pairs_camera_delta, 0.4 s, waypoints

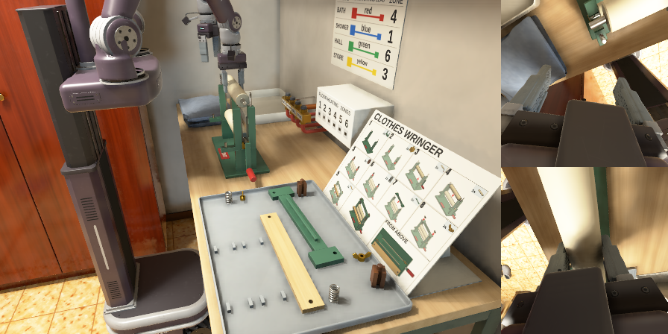R -62 -288 1242, 3 88 48, 97 -14 19, 48. L -154 -436 1339, 4 88 47, -37 45 -81, 94. Base. Camera 592, -3 -88 -47

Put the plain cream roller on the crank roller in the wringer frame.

R: position x=+1 y=+44 z=+23 rotation rx=-0.3 ry=+0.1 rz=-0.1 grip=-10 | L: position x=+0 y=+0 z=+0 rotation rx=+0.1 ry=+0.0 rz=+0.0 | base forward=+0 left=+0 turn_left=+0.0
